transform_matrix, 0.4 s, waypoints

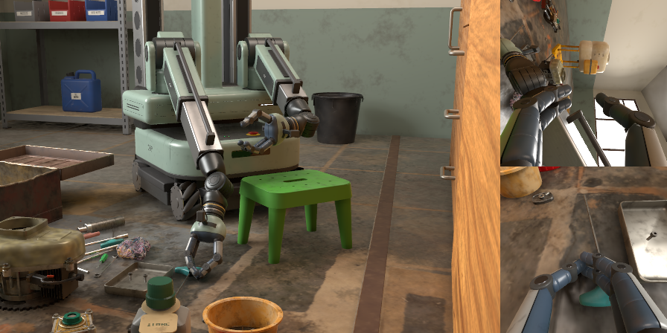R 693 -359 23, 53 -47 -71, -67 -74 0, 0, tips 0 -6 144, 12 3 146, -12 3 146. L 547 -156 327, 26 -97 0, 0 0 100, 35, tips 0 27 146, 12 -26 146, -12 -26 146. Camera 1989 -900 585, -87 45 -21, 46 89 0
right matrix: 0.524 -0.669 0.527 0.693 -0.473 -0.743 -0.473 -0.359 0.709 -0.001 -0.706 0.023; gripper: 0.000; thumb: 0.000 -0.006 0.144; index: 0.012 0.003 0.146; middle: -0.012 0.003 0.146
left matrix: 0.966 0.000 0.258 0.547 0.258 -0.002 -0.966 -0.156 0.000 1.000 -0.003 0.327; gripper: 0.035; thumb: 0.000 0.027 0.146; index: 0.012 -0.026 0.146; middle: -0.012 -0.026 0.146

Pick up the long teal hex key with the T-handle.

right matrix: 0.524 -0.670 0.526 0.685 -0.474 -0.743 -0.473 -0.351 0.708 -0.002 -0.706 0.023; thumb: 0.000 -0.005 0.144; index: 0.012 0.002 0.145; middle: -0.012 0.002 0.145
left matrix: 0.966 0.001 0.258 0.547 0.258 -0.003 -0.966 -0.156 0.000 1.000 -0.003 0.327; gripper: 0.036
